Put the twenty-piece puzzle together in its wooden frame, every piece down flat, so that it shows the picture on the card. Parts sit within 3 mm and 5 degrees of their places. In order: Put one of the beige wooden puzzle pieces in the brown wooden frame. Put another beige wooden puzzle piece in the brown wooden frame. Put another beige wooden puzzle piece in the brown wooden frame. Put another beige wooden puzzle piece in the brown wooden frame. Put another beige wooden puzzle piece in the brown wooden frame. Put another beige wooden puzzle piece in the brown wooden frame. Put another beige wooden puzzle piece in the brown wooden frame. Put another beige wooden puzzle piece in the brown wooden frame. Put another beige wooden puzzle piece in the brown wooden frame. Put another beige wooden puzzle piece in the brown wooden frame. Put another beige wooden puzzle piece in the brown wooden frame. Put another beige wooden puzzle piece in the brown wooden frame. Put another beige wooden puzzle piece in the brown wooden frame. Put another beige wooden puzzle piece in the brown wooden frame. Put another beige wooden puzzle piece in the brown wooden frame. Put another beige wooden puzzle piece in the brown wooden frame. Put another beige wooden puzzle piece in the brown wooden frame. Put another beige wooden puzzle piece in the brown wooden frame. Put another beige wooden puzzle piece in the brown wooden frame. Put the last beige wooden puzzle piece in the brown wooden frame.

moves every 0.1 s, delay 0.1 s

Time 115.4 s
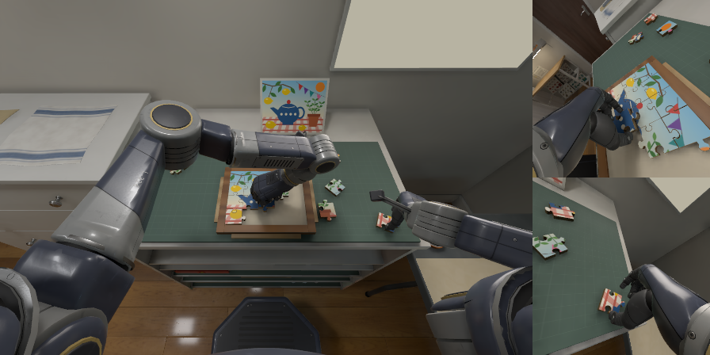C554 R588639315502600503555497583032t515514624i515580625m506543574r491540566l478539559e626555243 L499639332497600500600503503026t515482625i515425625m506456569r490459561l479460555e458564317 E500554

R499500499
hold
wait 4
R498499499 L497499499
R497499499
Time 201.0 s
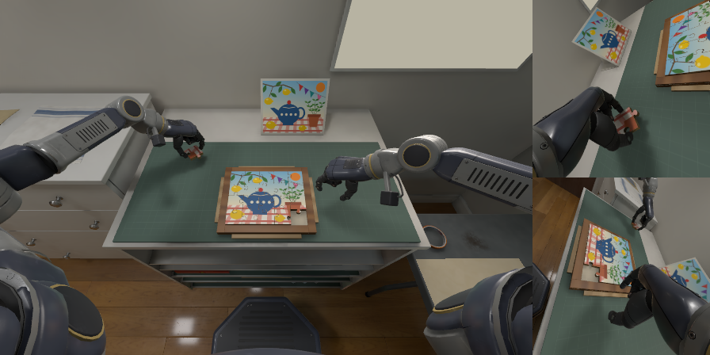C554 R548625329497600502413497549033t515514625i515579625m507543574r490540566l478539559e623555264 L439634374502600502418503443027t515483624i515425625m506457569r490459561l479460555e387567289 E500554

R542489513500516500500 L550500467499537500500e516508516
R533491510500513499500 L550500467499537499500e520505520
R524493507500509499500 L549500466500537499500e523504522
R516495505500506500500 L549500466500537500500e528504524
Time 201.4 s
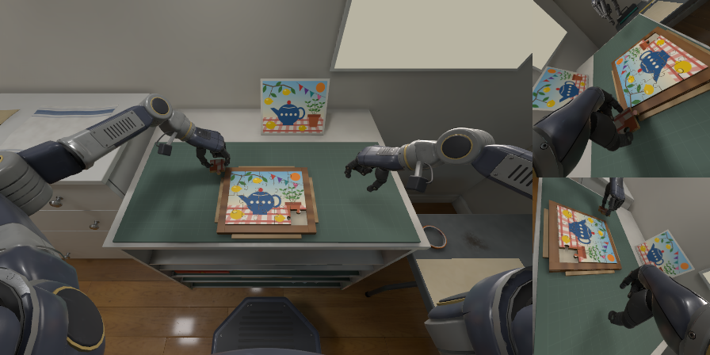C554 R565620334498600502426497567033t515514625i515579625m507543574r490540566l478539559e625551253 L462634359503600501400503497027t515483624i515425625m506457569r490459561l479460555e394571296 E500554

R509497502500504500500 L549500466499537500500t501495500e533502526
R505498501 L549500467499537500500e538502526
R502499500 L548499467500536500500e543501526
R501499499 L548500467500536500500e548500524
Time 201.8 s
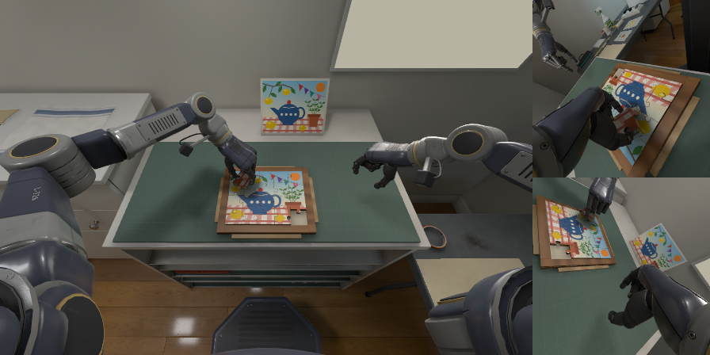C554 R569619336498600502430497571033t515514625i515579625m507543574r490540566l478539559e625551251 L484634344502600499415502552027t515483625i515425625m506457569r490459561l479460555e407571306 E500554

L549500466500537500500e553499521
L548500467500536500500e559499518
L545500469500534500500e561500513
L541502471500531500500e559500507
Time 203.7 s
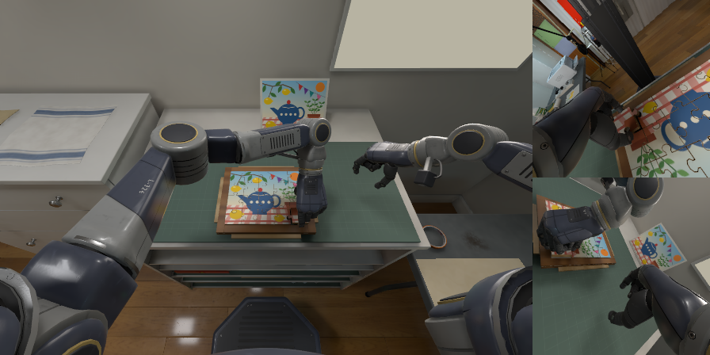C554 R569619336498600502429497571033t515514625i515579625m507543574r490540566l478539559e625551251 L523639318500600497500503600027t515483625i515425625m506457569r490459561l479460555e460572316 E500554

R498499499
hold
hold
hold
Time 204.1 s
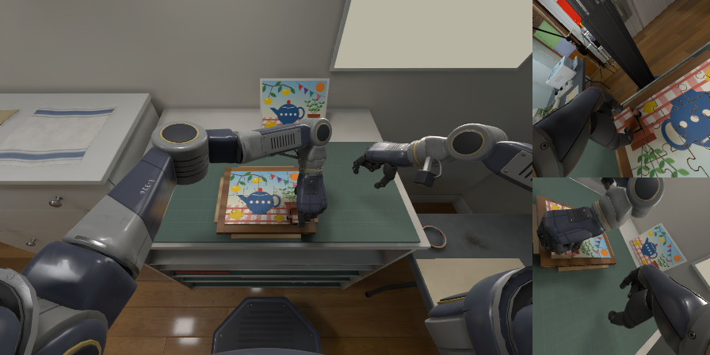C554 R569619336498600502429497571033t515514625i515579625m507543574r490540566l478539559e625550251 L523639318500600497501503600027t515483625i515425625m506457569r490459561l479460555e460572315 E500554

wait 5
L498499499
hold
L498499499
hold
hold
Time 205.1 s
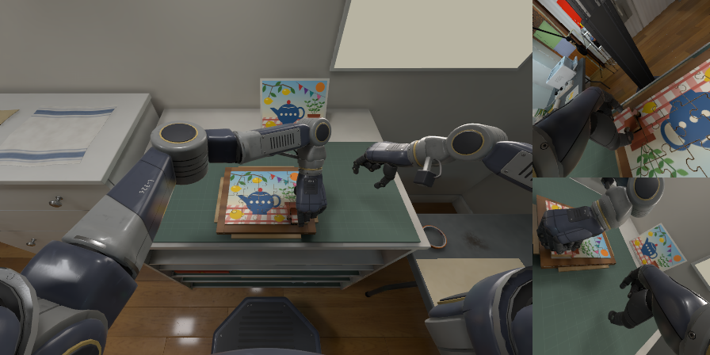C554 R569619336498600502429497571033t515514625i515579625m507543574r490540566l478539559e625550251 L523639318500600497501503600027t515483625i515425625m506457569r490459561l479460555e460572316 E500554

L498500499
L498500499500501500500
L498500499500502500500
L499501499
hold
L499501499
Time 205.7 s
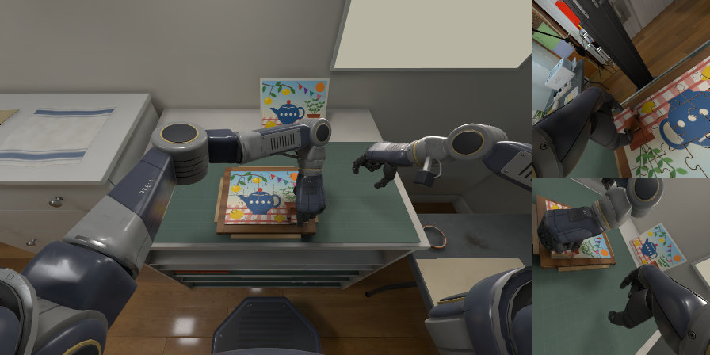C554 R569619336498600502429497571033t515514625i515579625m507543574r490540566l478539559e625550251 L522639318500600497503503600027t515483625i515425625m506457569r490459561l479460555e460573315 E500554

hold
L499500499
L499500499
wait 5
L500499499500501500500
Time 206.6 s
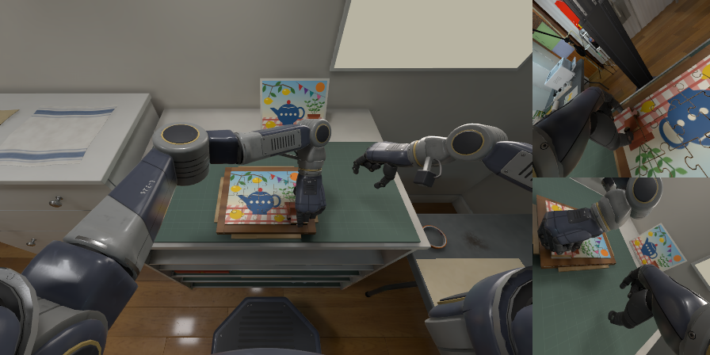C554 R569619336498600502429497571033t515514625i515579625m507543574r490540566l478539559e625550251 L522640318500600497503503600027t515483625i515425625m506457569r490459561l479460555e460573315 E500554

hold
L499500498
hold
Lt499495499
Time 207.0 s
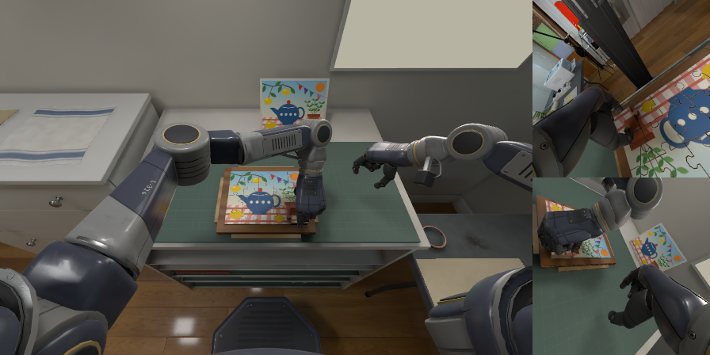C554 R569619336498600502429497571033t515514625i515579625m507543574r490540566l478539559e625550251 L523640318499600497504503600027t515483625i515425625m506457569r490459561l479460555e461573315 E500554

L499500499
hold
hold
Lt500497500i500503500
Lt500499500i500501500
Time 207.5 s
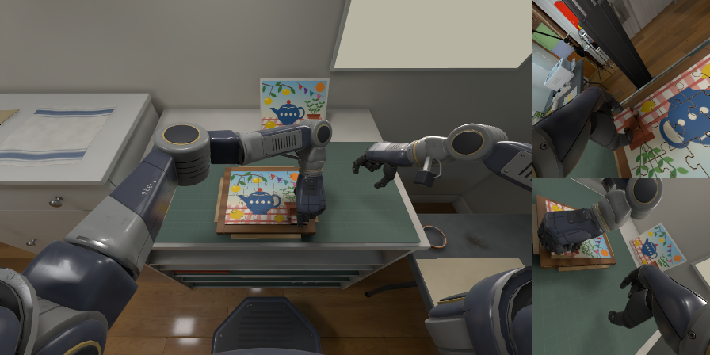C554 R569619336498600502429497571033t515514625i515579625m507543574r490540566l478539559e625550251 L523640318499600497504503600027t515483624i515425625m506457569r490459561l479460555e461573315 E500554

Lt500501500i500499500
Lt500502500i500498500
Lt500503500i500497500
Lt500503500
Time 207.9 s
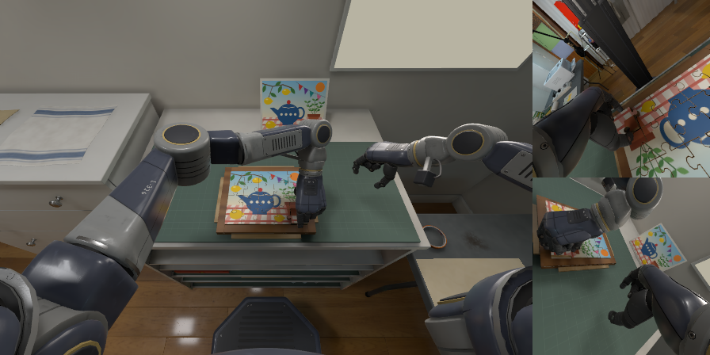C554 R569619336498600502429497571033t515514625i515579625m507543574r490540566l478539559e625550251 L523640318499600497504503600029t515484624i515423626m506457569r490459561l479460555e461573315 E500554

hold
Lt500502500
Lt500502500
Lt500502500
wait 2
L499496499
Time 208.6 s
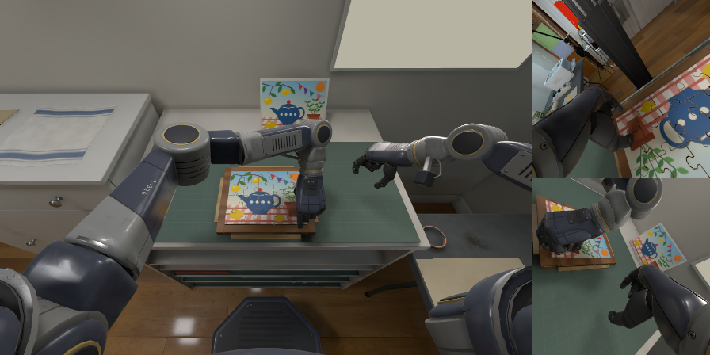C554 R569619336498600502429497571033t515514625i515579625m507543574r490540566l478539559e625550251 L523640318499600497504503600033t515487624i515421626m506457569r490459561l479460555e461573315 E500554

L498492499
L495489500500497500500t500499500m500500502r500500502l500500502
L490488500500494500500m500500504l500501502
L480488501500488499500m500500504l500501503e467494505
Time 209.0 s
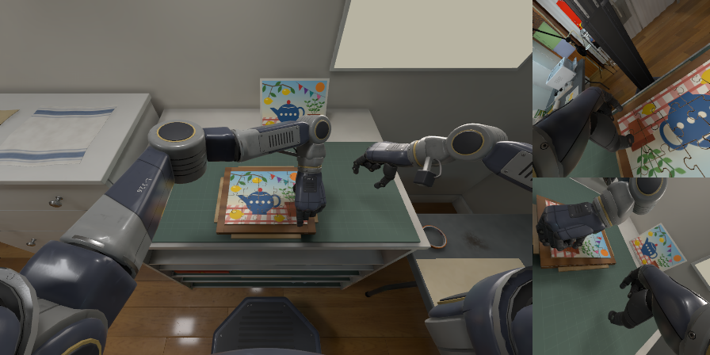C554 R569619336498600502429497571033t515514625i515579625m507543574r490540566l478539559e625550251 L521636318499600497500503600033t515487624i515421626m506457570r490459562l479460556e459572316 E500554

L469488503500481499500t500499500m500500503r500500502l500500502e450494504
L456488505500473500500m500500502l500500502e432496498
L447489505500467500500r500500502e421499489
L443489506500464500500e418498478
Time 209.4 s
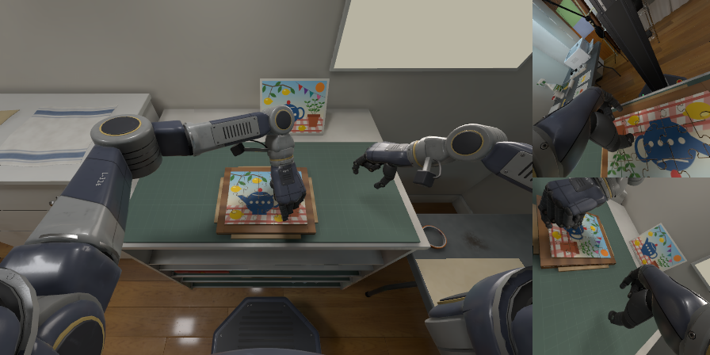C554 R569619336498600502429497571033t515514625i515579625m507543574r490540566l478539559e625551251 L509632320501600498473502596032t515486624i515421626m506457573r490459564l478461559e437570317 E500554

R499499498 L441489506500463500500e422497468
L441490506499462500500e427498458
L441490506499462500500e435496451
L441489507500463500500e443492446
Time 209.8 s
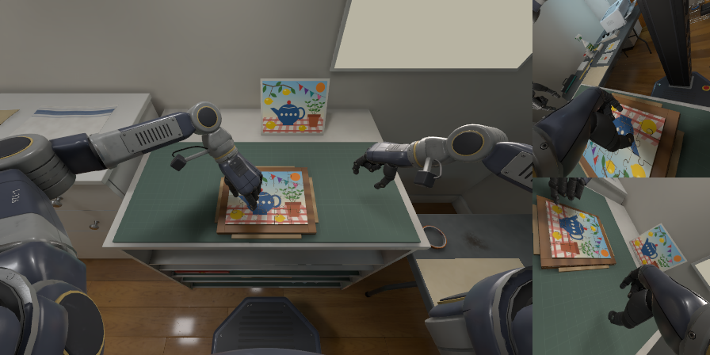C554 R569619335498600502429497571033t515514625i515579625m507543574r490540566l478539559e625551251 L480627323502600498420503560032t515486624i515421626m506457574r490459565l478461560e402568303 E500554

L442490507500463500500e452490443
L445491506500465500500e462492443
L449491506500468500500e473492449
L458492505500474500500e482492459
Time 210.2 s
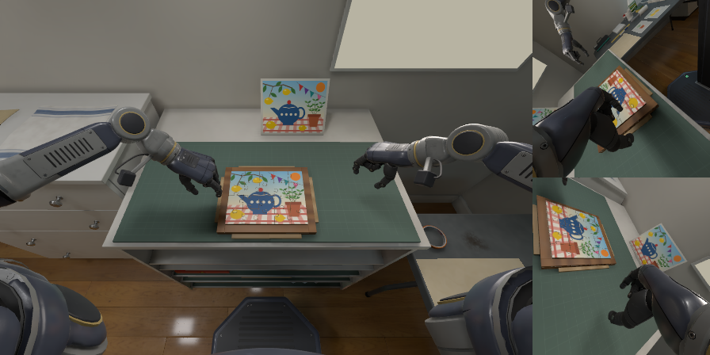C554 R569619336498600502429497571033t515514625i515579625m507543574r490540566l478539559e625551251 L456623327503600500400503509032t515486624i515421626m506457574r490459565l478461560e380565278 E500554

L468495503500479500500
L477496502500485501500
L484497502500490501500
L491498501500494500500
